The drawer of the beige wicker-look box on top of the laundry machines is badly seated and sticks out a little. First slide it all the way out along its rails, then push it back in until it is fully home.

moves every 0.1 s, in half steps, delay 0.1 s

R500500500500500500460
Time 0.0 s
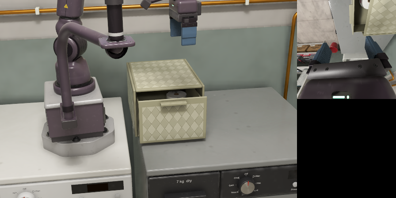C523 R521577530500600500478500597094e451510549

R492508503500500500460
R482520506500502500460
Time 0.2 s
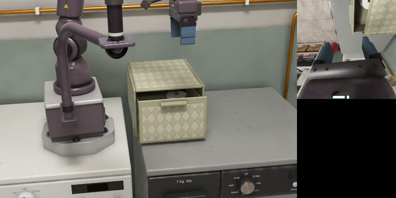C523 R521577530500600500478500597069e451510549

R469538509500504500474
R455556512500504500500
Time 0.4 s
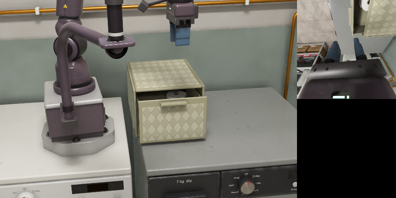C523 R519580531500600500479500598032e449510549

R449570515500506500500
R449578515500506500500
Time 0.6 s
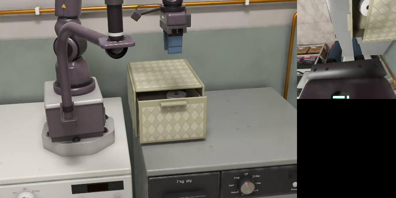C523 R513587533500600500480500598032e447509550

R453582514500506500500
R457584512500506500500
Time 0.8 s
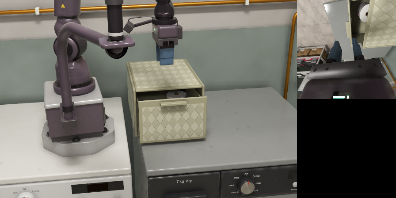C523 R508596534500600500483500598032e445509550

R461586512500506500500
R465584509500506500500
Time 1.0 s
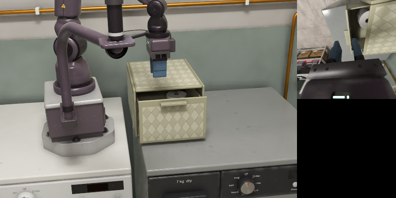C523 R503605536500600500485500599032e446509550

R473570509
R482550506500502500500
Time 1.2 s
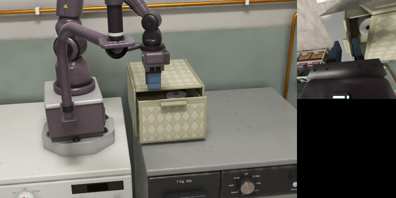C523 R499615537500600500487500599032e450510549

R492530503500502500500
hold
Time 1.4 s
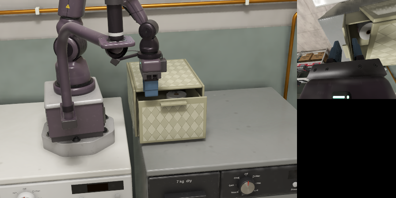C523 R498619537500600500488500599032e453510548

hold
hold
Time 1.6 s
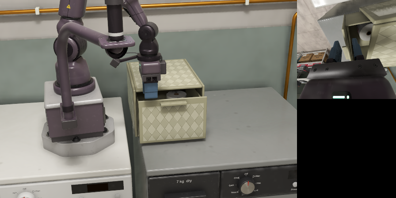C523 R498620537500600500488500599032e455511548

hold
R500520500
R500540500
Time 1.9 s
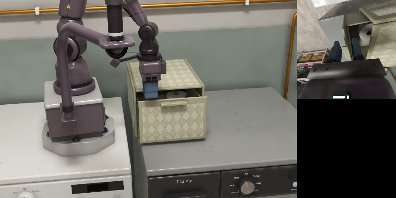C523 R498620537500600500488500599032e455511548

R500554500
R500556500
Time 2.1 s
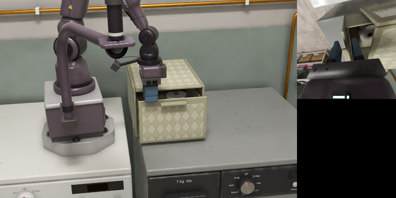C523 R498624537500600500488500599032e459512547

R498548500
R500534500
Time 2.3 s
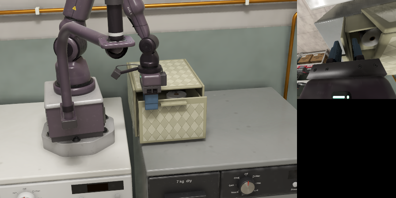C523 R498631537500600500488500599032e466514545

R500516500
R500504500
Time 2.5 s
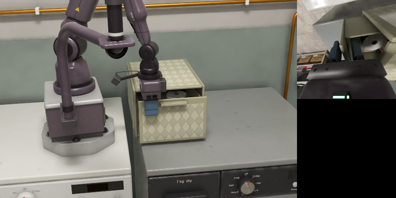C523 R498635537500600500488500599032e471516544

hold
R500500500500500500468
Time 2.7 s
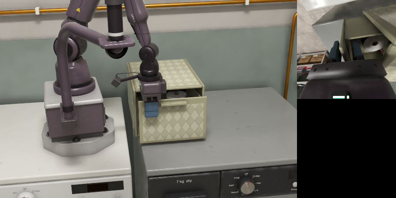C523 R498635537500600500488500599032e471517544

hold
hold
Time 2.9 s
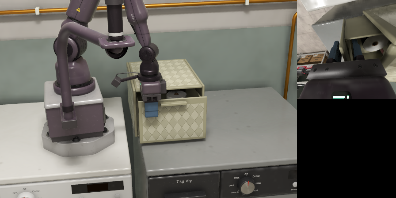C523 R498635537500600500488500599028e471517544

hold
hold
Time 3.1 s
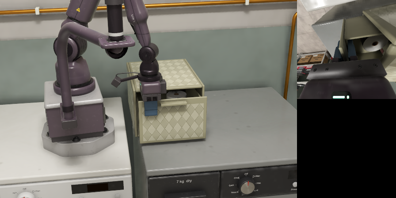C523 R498635537500600500488500599012e471517544

hold
R503506488494500501500
R503512472490500499500
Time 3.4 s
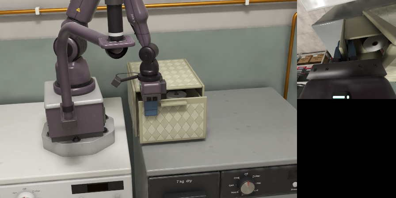C523 R498635537500600500488500599012e471517544

R505514449488500499500
R508514431484500499500
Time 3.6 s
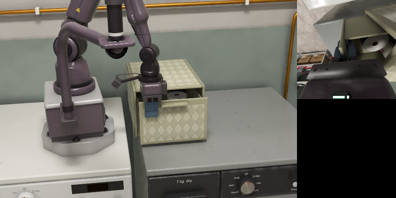C523 R498635534500600500488500599012e472517543

R509516419482500498500
R508516413482502498500
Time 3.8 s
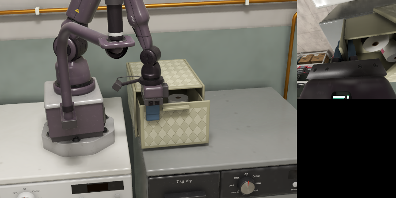C523 R499635527500600499488502599012e472517540

R508516413482502498500
R508514413482502498500
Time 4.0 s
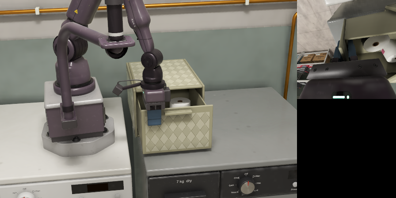C523 R500635519500600497488503599013e472518536

R508514415
R508512417
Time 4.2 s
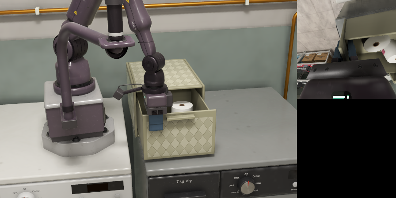C523 R501636510501600496488504599013e472520532

R507510425
R504510435
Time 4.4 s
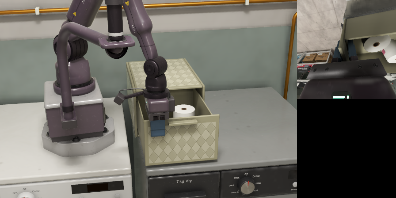C523 R502636503501600497488503599013e473521527

R503508449
R503508464
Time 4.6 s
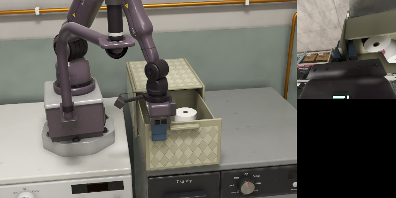C523 R503636497501600497488503599013e473523524

hold
hold
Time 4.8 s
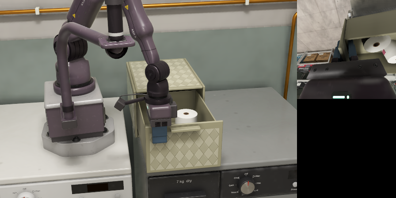C523 R503636495500600496488504599014e473523522

R499506488484502497500
hold
R499506490
R498508498484500497500
R497510510
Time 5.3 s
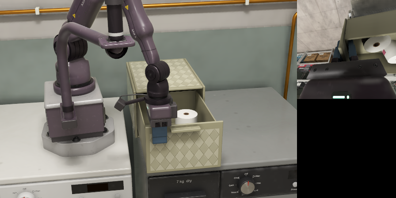C523 R503636495500600496488504599014e473523522

R495512533
R492512549
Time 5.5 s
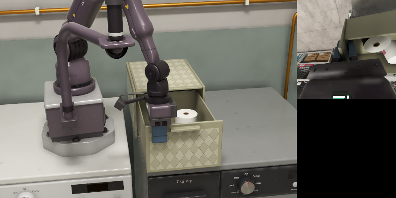C523 R503636496500600495488505599014e473523523

R490512561
R490514569488500499500
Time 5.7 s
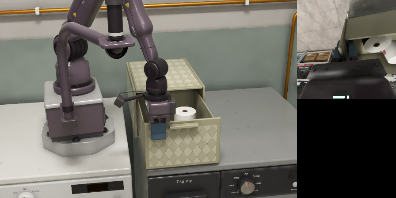C523 R502636502501600495488505599014e473522527

R488514571492500499500
R488514571494500499500
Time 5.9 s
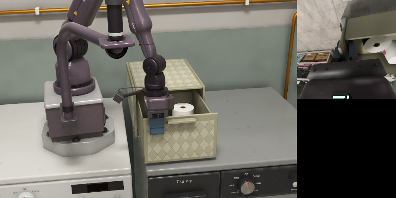C523 R501636510501600495488505599015e473520531

R489514573494500501500
R489516573496500500500
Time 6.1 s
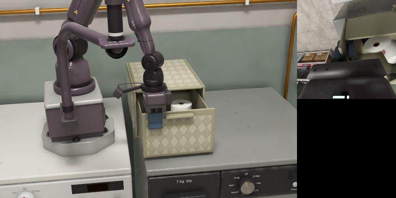C523 R500636517501600496488504599013e472519535

R489516573496500500500
R488514569496500500500
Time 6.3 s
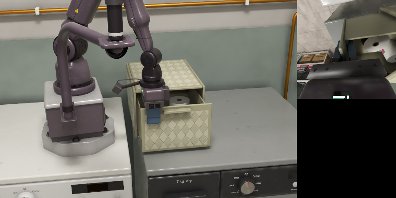C523 R499636526500600498488502599012e472518538

R489514557498500500500
R492512543
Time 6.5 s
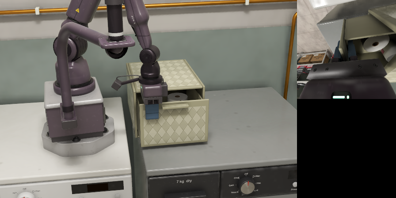C523 R498636533500600499488501599012e472517542

R494506523498500500500
R496500504500500500500
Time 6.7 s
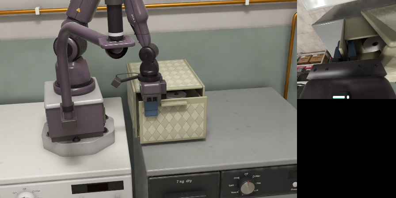C523 R498636538500600500488500599012e472517544

hold
hold
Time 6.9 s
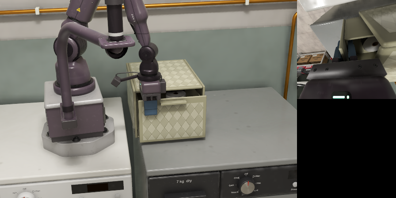C523 R497636539500600500488500599012e472517545

R500500500500498500510
hold
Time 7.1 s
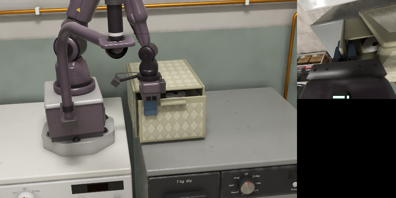C523 R497636539500600500488500599012e472517544

hold
hold
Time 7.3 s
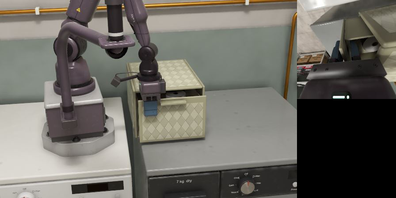C523 R497636539500600500487500599022e471517544

R500496498500500500536
R500480500
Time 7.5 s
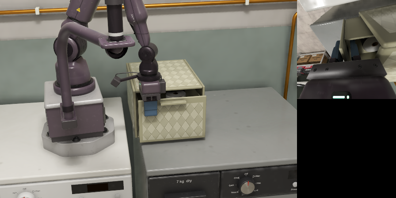C523 R497636539500600500487500599022e472517544

R500462500
R500444502506500501500
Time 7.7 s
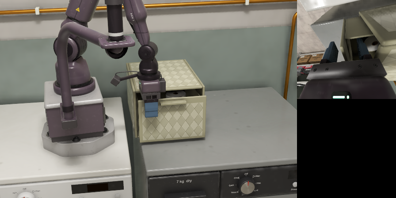C523 R497634539500600500487500599058e469516545

R501434506514500503500
R500446518518502502500
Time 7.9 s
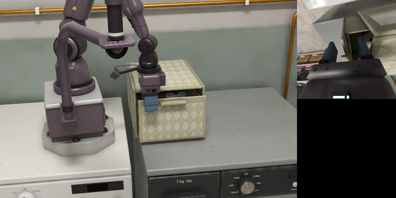C523 R497628539500600502487498599058e463513546

R499468528518500502536
R497490534514500503500
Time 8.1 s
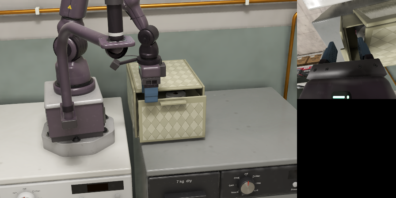C523 R497621540499600509488491599058e456511546

R497502534508500501500
R496508524
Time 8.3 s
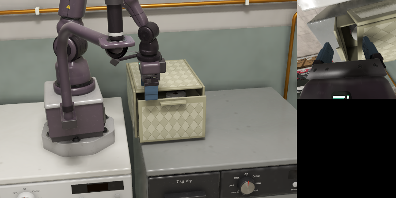C523 R497620544498599514487486598092e455511547

R497510512
R499508506
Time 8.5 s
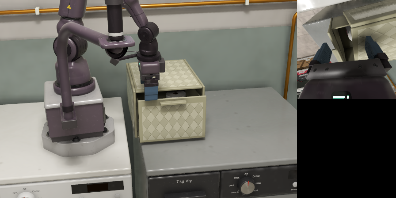C523 R497621547498599515487484598094e455511547

hold
hold
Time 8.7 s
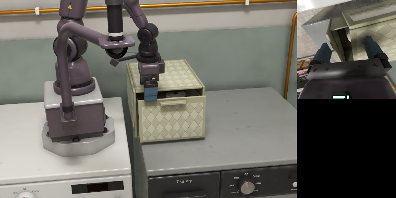C523 R496622548498599515487484598094e456511547

hold
R500508502502500500500
R498518504502500500495
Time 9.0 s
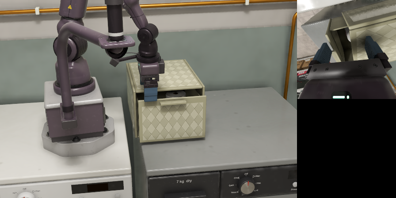C523 R496622548498599516487484598094e456511547

R499514510506500501500
R497506516508500501483
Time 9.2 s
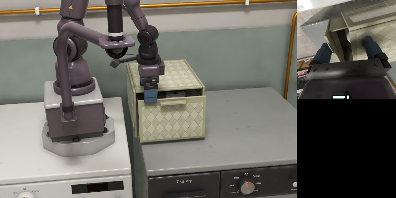C523 R496623548498599517487483598089e458511546

R496506520512500501500
R498508518512500503484
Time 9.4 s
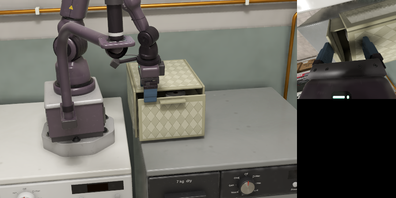C523 R496623550498598521488479597073e458512546

R498506518514500503500
R497508512512500501489
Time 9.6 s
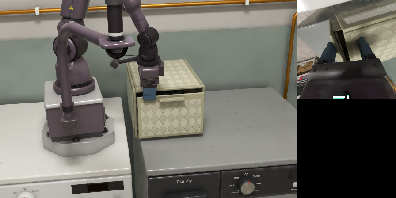C523 R496623552496596526488474596057e459512545

R497506510510500501500
R498508504506500501496
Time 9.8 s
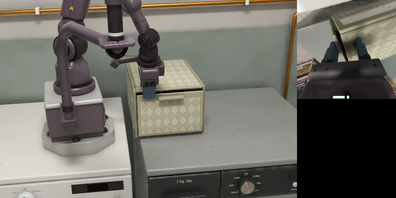C523 R496623554496595532488468594047e460512544

R499506506504500502500
R498506504504500500496
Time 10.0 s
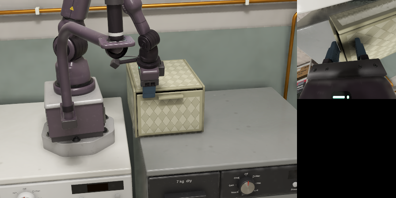C523 R496623554496594535488465593044e461513543

hold
R498508504502500502500
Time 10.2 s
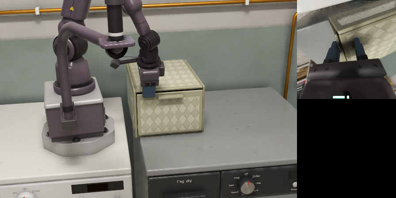C523 R496623554496593536488463592041e461513543

hold
hold
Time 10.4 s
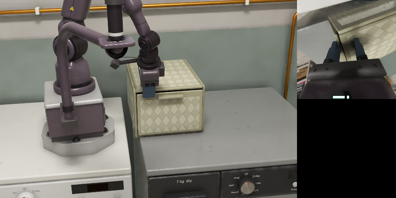C523 R496623554495593537488463592041e461513543

R498490500494500499500
R499472494488500497500
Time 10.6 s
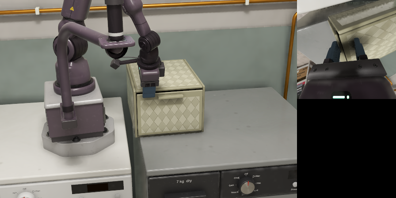C523 R496623554495593537488462592041e462513542

R502452482482500498500
R503440472476500498540
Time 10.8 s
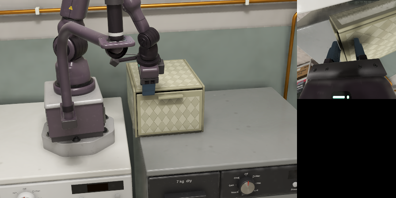C523 R496620554496594533488467594040e457511545

R505440463474500496540
R506444457476500496540
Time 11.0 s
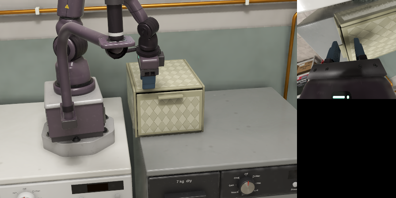C523 R496614551497597524488475596040e450510549

R504456461480500498533
R503468470484500499500
